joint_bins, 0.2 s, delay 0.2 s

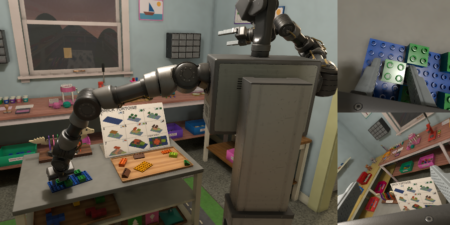R joints 99 24 -50 126 -65 -27 -21, 488 36 696, 55 82 -17, 71 -56 -43, 110. L joints -25 78 -53 57 19 5 -58, 194 847 26, 45 33 -83, 59 -81 0, 42. Torso joints 834. Base. Camera -878 341 738, 95 -2 -31, -1 -100 2

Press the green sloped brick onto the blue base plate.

128 129 128 129 128 128 128 255 118 141 126 146 136 119 133 96 128 128 128 128
